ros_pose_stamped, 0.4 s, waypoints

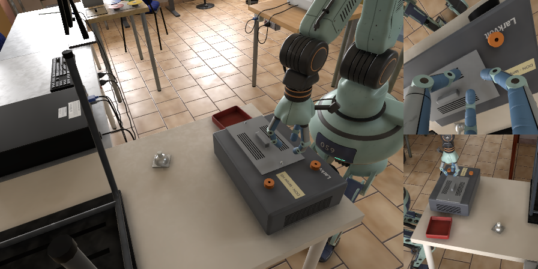R 322 -18 150, 0 1 -100, 98 20 0, 38, tips 0 -27 147, 23 14 147, -23 13 147. Base. Camera 825 254 664, -46 -60 -65, -74 67 -9
pose: {position: {x: 0.3216, y: -0.0178, z: 0.1505}, orientation: {x: -0.634, y: -0.773, z: -0.006, w: 0.003}}
gripper: {position: 0.0378}
thumb: {thumb_x: 0.0000, thumb_y: -0.0269, thumb_z: 0.1468}
index: {index_x: 0.0233, index_y: 0.0136, index_z: 0.1469}
middle: {middle_x: -0.0234, middle_y: 0.0132, middle_z: 0.1468}
base: {forward: 0.0000, left: 0.0000, turn_left: 0.000}

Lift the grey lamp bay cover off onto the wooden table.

pose: {position: {x: 0.3291, y: -0.0971, z: 0.1509}, orientation: {x: -0.804, y: -0.595, z: -0.004, w: -0.001}}
gripper: {position: 0.0381}
thumb: {thumb_x: 0.0000, thumb_y: -0.0266, thumb_z: 0.1470}
index: {index_x: 0.0230, index_y: 0.0135, index_z: 0.1470}
middle: {middle_x: -0.0233, middle_y: 0.0134, middle_z: 0.1471}
base: {forward: -0.0001, left: 0.0000, turn_left: 0.000}
